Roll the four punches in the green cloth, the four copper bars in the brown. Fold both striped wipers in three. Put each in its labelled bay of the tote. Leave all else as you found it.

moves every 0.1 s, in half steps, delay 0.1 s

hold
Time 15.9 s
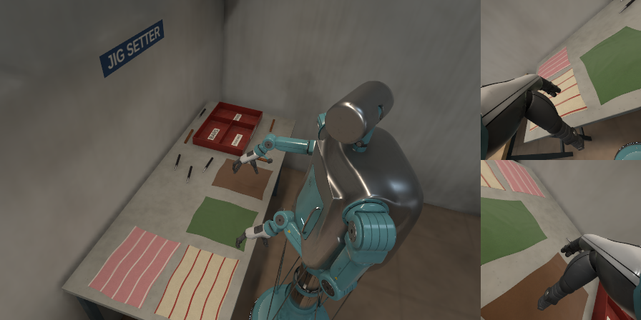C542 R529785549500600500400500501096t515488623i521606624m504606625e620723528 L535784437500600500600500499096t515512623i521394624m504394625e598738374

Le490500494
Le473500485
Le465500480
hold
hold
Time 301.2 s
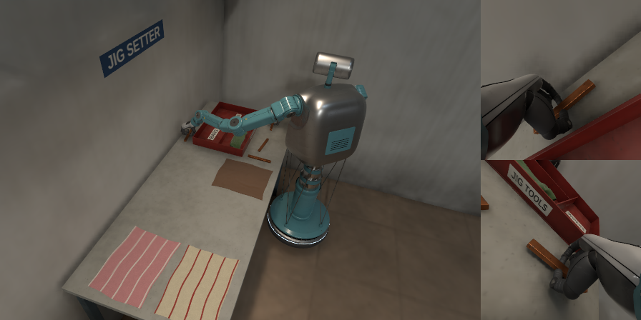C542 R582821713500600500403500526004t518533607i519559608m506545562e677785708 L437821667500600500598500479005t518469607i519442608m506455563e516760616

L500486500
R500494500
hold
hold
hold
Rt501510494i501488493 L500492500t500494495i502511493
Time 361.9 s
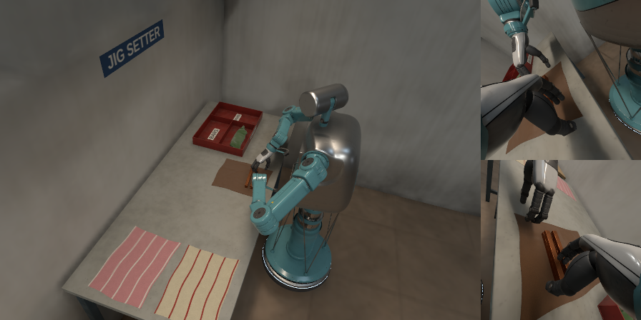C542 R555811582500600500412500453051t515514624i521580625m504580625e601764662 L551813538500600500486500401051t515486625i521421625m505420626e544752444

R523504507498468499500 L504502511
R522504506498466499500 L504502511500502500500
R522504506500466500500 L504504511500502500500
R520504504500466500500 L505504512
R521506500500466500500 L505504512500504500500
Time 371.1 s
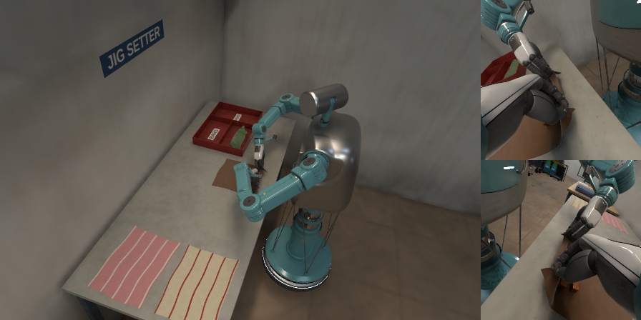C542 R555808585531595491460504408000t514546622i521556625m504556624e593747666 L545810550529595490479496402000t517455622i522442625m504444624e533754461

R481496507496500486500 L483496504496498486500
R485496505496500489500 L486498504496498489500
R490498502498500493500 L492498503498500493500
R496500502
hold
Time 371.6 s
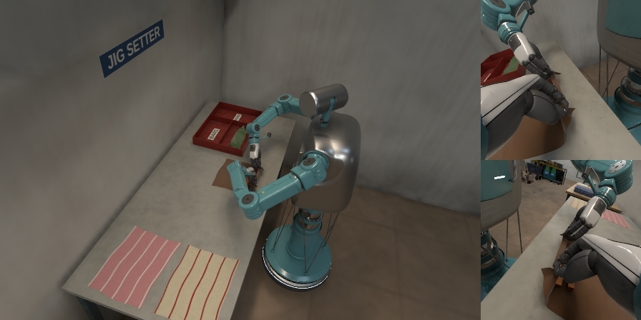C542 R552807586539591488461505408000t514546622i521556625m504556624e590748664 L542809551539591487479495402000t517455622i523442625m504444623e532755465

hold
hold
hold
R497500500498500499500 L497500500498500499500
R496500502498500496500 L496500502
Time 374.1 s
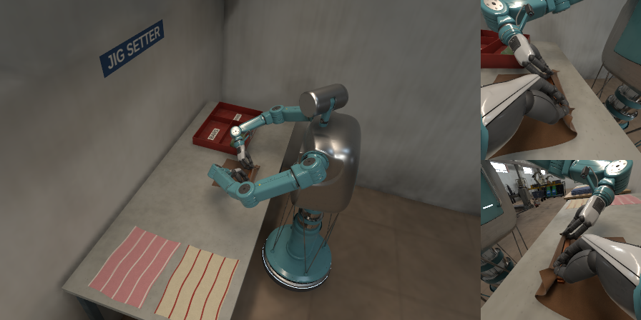C542 R541811590571567477463508407000t514546622i521556625m504556624e578757647 L532812554571567478477492403000t517455622i523442625m504445623e529760485

R496504502498500496500t504516492 L494504500497500495500
hold
hold
Rt503511495i499487495m500496498
Rt502504499i500492498m500498500 L500500500
R500502503500500497500t502503499i500493498 L500500500501500498500t501486494i498514495m500503499
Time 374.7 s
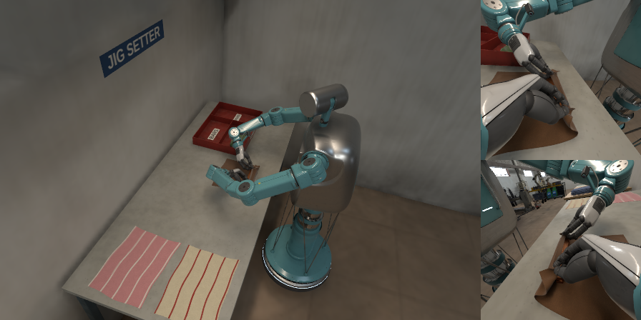C542 R540812590573564477463508407000t514546622i521556625m504556624e576758644 L532812554573564476476491403000t517455622i523442625m504445623e529761488

R500502503498500496500t502499500i500497499m500499500 Lt500494497i498509497m500501500
R497502503498500496500t501492501i500502499m500503500 L497500500501500496500t499507502i498501500m500496502
R497502503498500496500t501488502i500506500m500505501 L496500502500500494500t498513503i499497501m500494502
R496502505i500504500 L494502500498500496500t499514503i500495501m500493502
R495502503500500497500t500491501i500507500m500508501 L492502501t499511501i500493500m500492501
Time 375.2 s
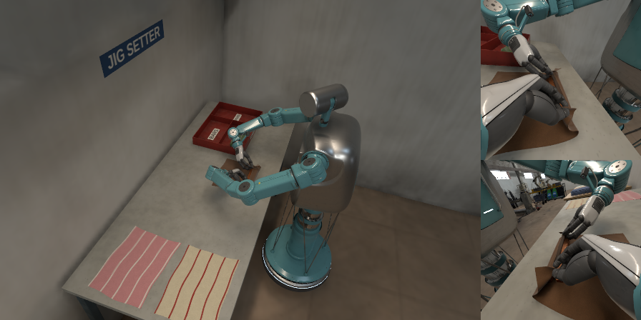C542 R540812591575562476463508407005t515538623i521558625m504558624e575758642 L531812554575562477476493403004t516461623i521442625m504442625e529761489

R490504505t500495500i500504500m500508501 L490502499t500504500i500497500
R488504505502500501500t500494500i500506500m500511501 L487502502500500503500t500504500i500496500m499491501
R486502507502498507500t500497500i500503500 L486502504500500506500m499492501
R485498505504498511500t500495500i500505500 L483502504502500510500t500505500i500495500m499489501
R483498507504500514500t500496500e496482507 L482500503504500514500i500497500m499491501
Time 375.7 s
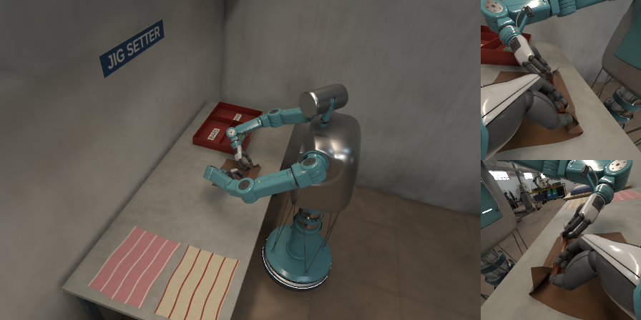C542 R538813592574563476464508407025t515528624i521566625m504569625e573758639 L529812554574563477476492403023t515472624i521434626m504434625e529761492

R482496508505500515500t500495500i500505500m500501500e499482513 L479500503506500518500t500505500i500495500m499489501
R481494510507500519500t500496500m500502500e504484520 L480496504507500519500m500498500
R482492508507500522500t500496500i500504500m500503500e509484526 L480492504507500522500t500504500i500496500
R482490508508500528500t500496500i500503500m500503500 L480488504509500526500t500504500i500496500m501501500
R481488507509500529500t500496500i500503500m500503500 L482488506511500530500t500504500i500496500
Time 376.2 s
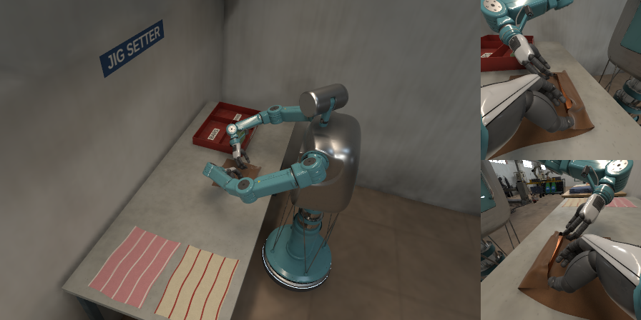C542 R533812594564574480463507407035t515522624i521572625m504572626e574754643 L523812555563575480477493403037t515478624i521428626m504425625e528758489

R485488505509502526500 L485490505509500526500e495480469
R492494503505500515500 L490494502505500515500
R497498500500500506500
hold
L500500500
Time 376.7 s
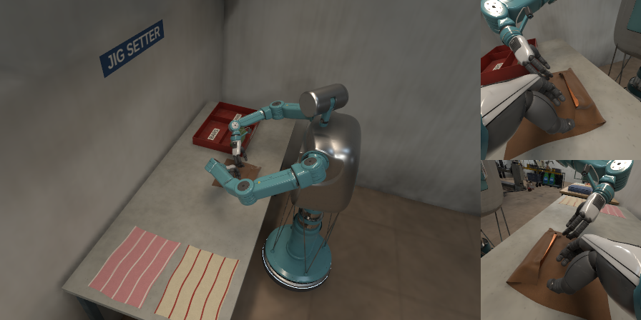C542 R529810595550585485462506408042t515518624i521575625m504575626e576750649 L519810556549586484478495403042t515481624i521424626m504425625e527755483

hold
R497500503500500503500 L497500503500500503500
R493500505502500507500t501499500i500501500m500501499 L492500503502500507500t500501500i500499500m500499500
R486500507505500512500 L483498507504500514500
R479498509507500519500t500498500i500502500m500502500 L475498510507500519500
R475498510507500522500 L471498512507500522500t501502500i500499500m500499500
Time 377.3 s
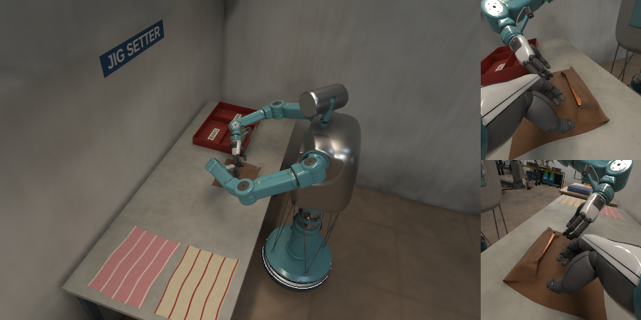C542 R528810596545588486461505408043t515518624i522576625m504576625e577750650 L517810557545588486478495403043t515482624i521424626m504424625e527754483

R473500513507500522500t500498500i500502500m500502500 L468500512507498522500
R473500513507500522500m500501500 L468500512507498522500t500502500i500499500m500498500
R474500512507500522500t500498500i500502500m500502500 L467500514507500522500i500499500
R474500512507500522500m500501500 L467500514506500521500t500502500i500498500m500498500
R473500513506500521500m500501500 L467500514507500519500
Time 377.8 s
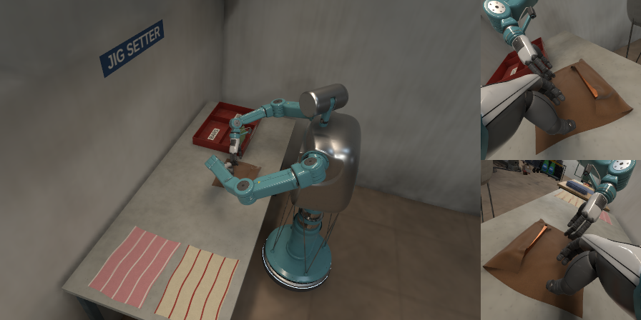C542 R521811599529595491460503408047t515516624i522578625m504578625e578748652 L510810560528595491480497402047t515484624i521423626m504422625e526753483

R471500512507500519500e502490504 L468502512507500519500
R471502512506500518500e499492502 L468502512506500518500
R471504512506500518500 L468504512504500517500
R474508512504500517500 L467508514504500517500
R472512510504500514500 L468510512505500515500
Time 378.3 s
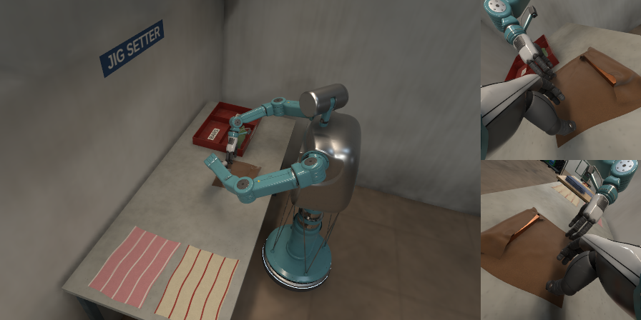C542 R512811603510599497460501408049t515515624i522579625m504579625e578747653 L500811564510599497480499402050t515485624i521421626m504421626e526752484

R472514510505500512500 L470514511505500512500
R474518509503500508500 L472520510502500510500
R477522509502502507500 L477524509502500507500
R485522505 L483522507
R492518503 L490516502
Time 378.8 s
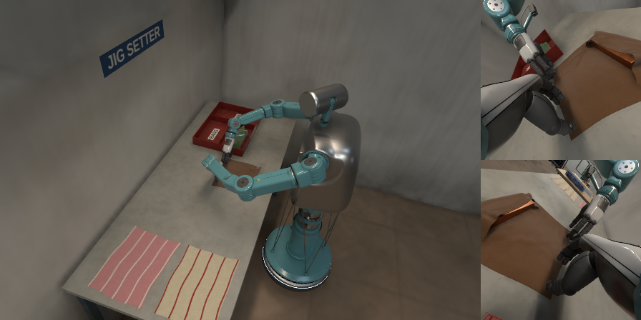C542 R505815605501600500460500409049t515515624i522579625m504579625e577749650 L492815567500600500480500402050t515485624i521421626m504421625e526754489

L496508502
hold
hold
hold
R500506500 L501506498
R500514500 L500512500
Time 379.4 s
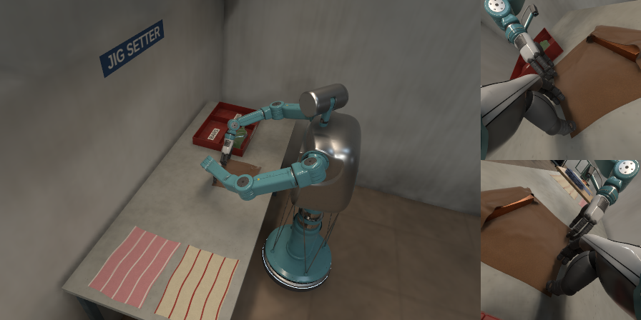C542 R504818606500600500459500409049t515515624i522579625m504579625e576751649 L490817567500600500480500402050t515485624i521421626m504421626e527755491

R500518500 L500518500
R500518500 L500516500
R500514500 L500514500
L500516500
Rm500501501 L500514500
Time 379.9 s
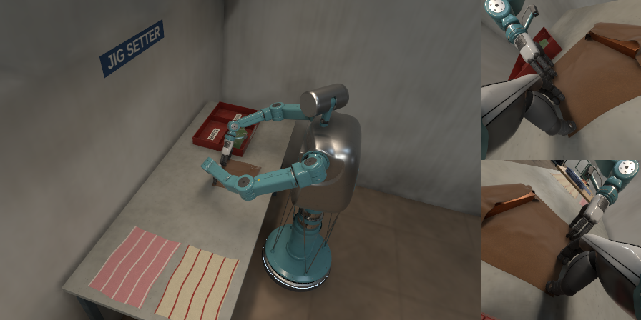C542 R504820606499600500459500409050t515514624i522579625m504579625e576752647 L490820567500600501480500402050t515486624i521421626m504421625e527756492

R502512501
L500512497i500499500m499498500
R500510503i499501501m500502501 L500510497i500498500
Rt500501501
hold
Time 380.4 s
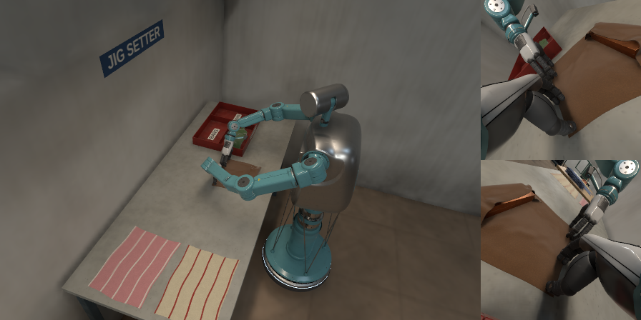C542 R504820606499600500459500409050t515514624i521579626m504579625e576752648 L490820567500600500480500402050t515486624i521421625m504421625e527756492

Rm499502501 Lm500499501
hold
Li499499500
Rt500502500i500498500m500499500 Lt500498500i500501500m500500501
R500510500t500509499i500494499m500497499 L500510500t501490499i500506499m500503499
Rt501516497i500489498m500494499 L502512501t501482498i500512499m500506499
R500510497t501523495i500486497m500492498 L500510503t501478496i500514498m500508499
R500508497t501519496i500487498m501492499 L502510501t501482496i500511498m500508499
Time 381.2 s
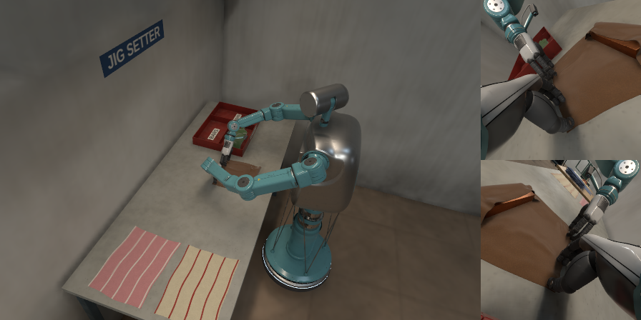C542 R503820606500600500459500409034t516525623i521573625m504575625e576752647 L490820568500600500480500402034t516475623i521429625m504424625e527756492

Rt501510498m501493499 L501510498i500509498m500508499
R502508501t500502500i500492499m500495500 L501508498t500498500i500504500
R500508500t500497502i500495500 Lt499504502i500500501m500505500
Ri500496500 L498510499
R500510503t499494502i500499500m500501501 Lt499505502i500498501m500504501
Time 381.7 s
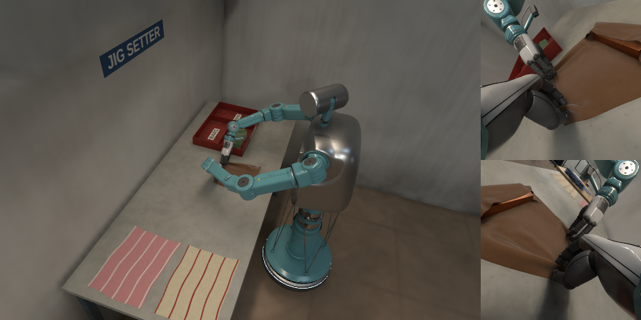C542 R503820604499600499459499409014t516537622i521565624m504566624e576753647 L491820569500600501480501402016t516464621i521438624m504430624e527757493

R502510501t499492502i500502500 L500512497t500500501i500500501m500505501
R500510500t499491502i500503501m500501501 L500512497t500500501m500504500
Rt499495502m500502501 L500512497t501495499i500503500m500505500
R500512500t500502500i500498500m500500501 L498514499t501493498i500504499m500506499
R500510500t501511497i500493498m500497499 L498512499t501489497i500507498m500507499
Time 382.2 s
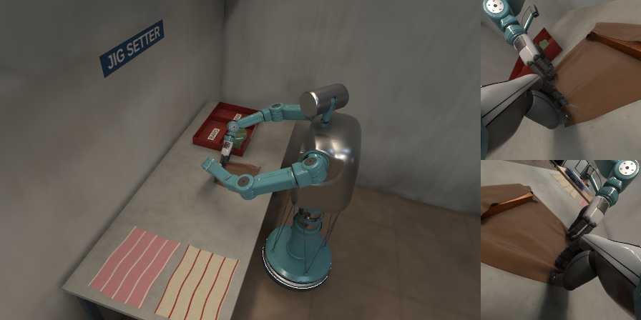C542 R503820604499600500459499409022t515531624i521567625m504567625e575752646 L491820569500600501480501402012t516464622i521440624m504434624e527757493

Rt502518494i500488497m500494498 Lt501489496i500507498m500506499
Rt501516495 Lt501491497i500506498m500506499
Ri500490497m500496499 L500512494t501492497i499506498
Rm500497500 Lt501492497m500506499
R502510507t500503499i500491497m500497499 Lt501491497i499507498m500506499
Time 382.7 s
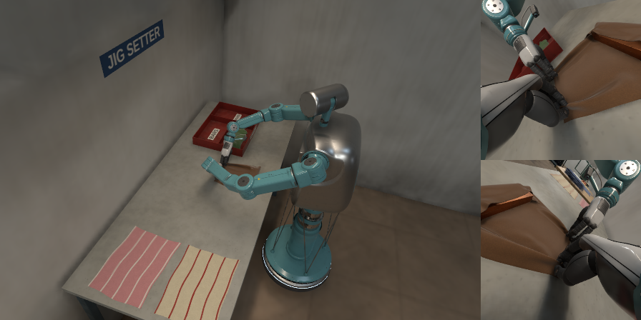C542 R503820603499600499459499409000t517547619i521561624m504562623e575753646 L491820570500600501480501402002t516457621i521443623m504438624e527757494

Rt500504499m500496500
Ri499491498m500496499 Li500508498m501506499
R502512504t500505499 Lt501490496
Ri499490497m500497499 Lm500506499
R500512506t501506498i500490497m500497500 Lt501489496i500509497
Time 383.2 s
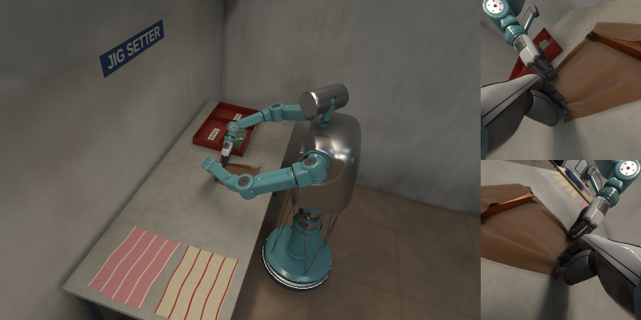C542 R503820603499600499459499409000t516547620i521560624m504559623e575753646 L491820570500600501480501402000t516457621i521444624m505441624e527757494

Ri500489497m500497500 Lm500505499
R500510506t501507497m500497499
Rm500496499 L498512493t501488495m500506498
Rt500508497i499489496 Li499510496
hold
Ri499488496
Rt501509497
hold
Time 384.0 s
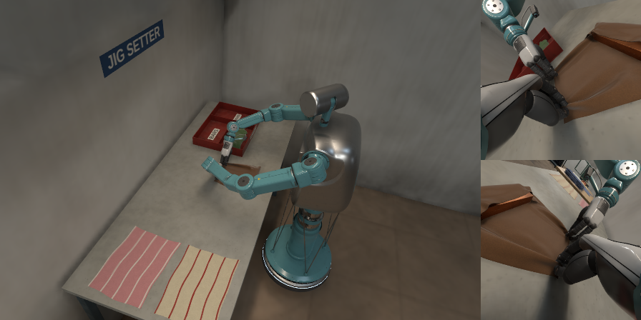C542 R503820603499600499459499409000t517547620i521559625m504557624e575753646 L491820570500600501480501402000t516457622i521444624m504442624e527757494

Rt501509496m501496499
Rt501509496i499487496
R503508505 L498508493
R503504505t501510496i499487495 L499504492
R506492505503498497500i499486495 L501492490496500499500
R510478506m500496498 L503478487
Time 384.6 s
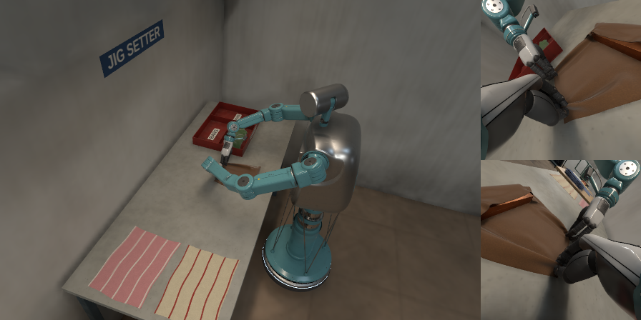C542 R503820604499600499459499409000t517547621i521559625m505557624e575753646 L491820570500600501479501402000t516457622i521444624m504442624e527757493

R510468504m500495498 L506468490497498500500
R511466499t501511495 L511466494t502488495
R511466499502500501500 L511468494
R513468498 L512468495499500502500
R517468496502500504500 L514466493502500504500i499511496
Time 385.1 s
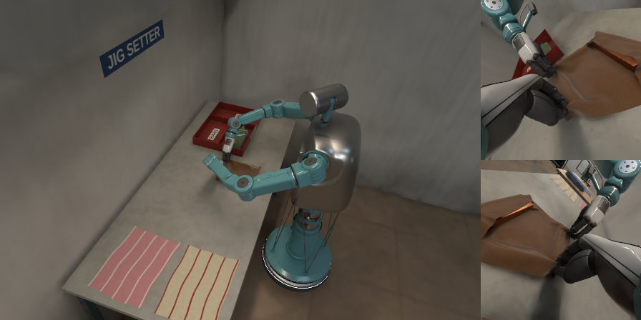C542 R506812604500600501460501408000t517547621i521559625m504556624e577749651 L493813568500600499480499402000t515456621i521444624m504446623e526753488

R518468494503500505500 L517468493502500507500
R518470494503500505500 L519470493502500507500
R518470494502500507500e514476523 L519470493502500507500
R521472494502500507500 L519470493503500505500m500502500
R522472493502500507500 L521472494502502504500
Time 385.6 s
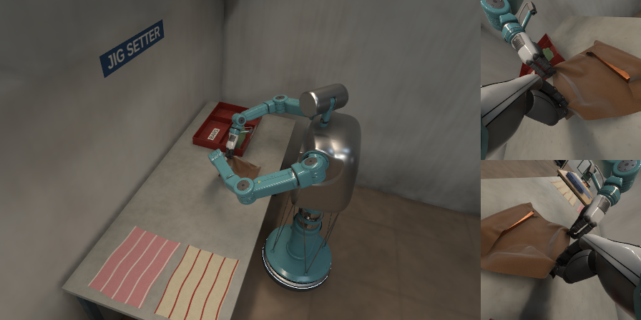C542 R510804603495600503460501408000t517547621i521559625m504556624e581744657 L497804566494600501480499402000t515456621i521444624m504446623e526750480

R524474494502500504500 L522474493500500506500
R524474494502500504500 L522474493500500506500t502488495i499512496
R525474493500500506500 L523474491503500505500m501502499e500482473
R526476491502500507500 L526476491503500505500
R526478491503500505500 L528478490500500506500t503487495m500503499
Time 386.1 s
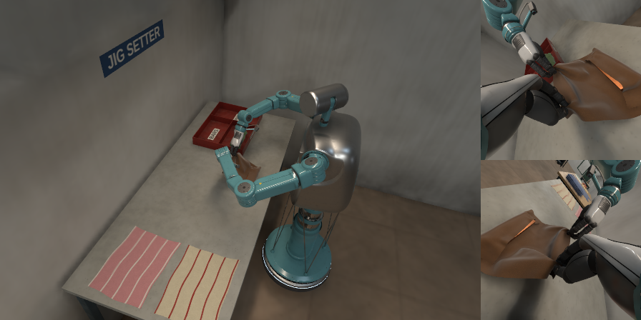C542 R516797601489599504460500408000t517547621i521559625m504556624e585739663 L503797565489599502480500402000t515456621i521444625m504446623e526747474

R528478492503500505500 L529480491500500506500i499512495
R529482491500500506500 L529482491502502507500
R530484489500498506500 L530482489503500505500i499513495
R530484489502498507500 L532482491503500505500t502487495
R532484491503500505500 L532484491502500507500
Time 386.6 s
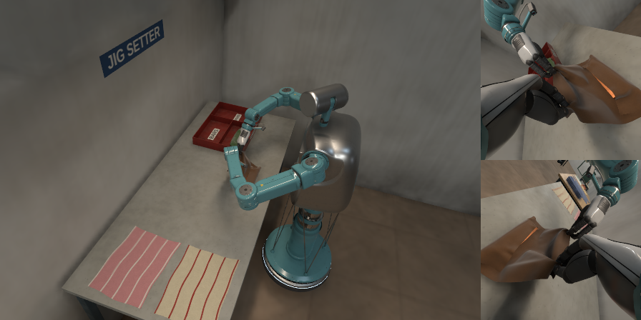C542 R523792598484598506460499408000t517547621i521559625m504556624e590736667 L510792562483598504480501402000t515456622i522444625m504447624e527744467

R532486491503500505500e515486513 L532486491m501503499
R532488491502500507500e516488512 L532490491502500504500
R526492491 L523492491502500504500t502486494
R518496494 L517496493502500504500m500504498
R508498497500500500500 L510498498
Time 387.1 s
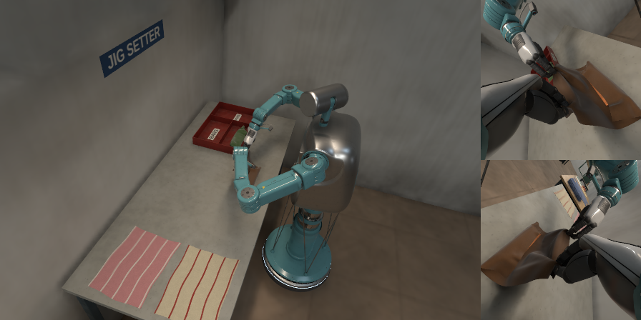C542 R530788596478597508460498408000t517547621i521559625m504556624e594734670 L518788560478597506480502402000t515456622i522444625m505447624e529743463

R503500500 L504500498
hold
hold
hold
hold
B493500500
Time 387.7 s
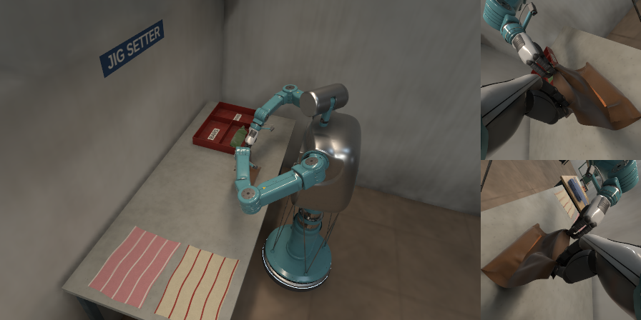C542 R532788596478597508460498408000t517547621i521559625m504556624e595734670 L519788559477597506480502402000t515456622i522444625m504447624e529743462

B478500500
B465500500
B461500500
B468500500
B483500500
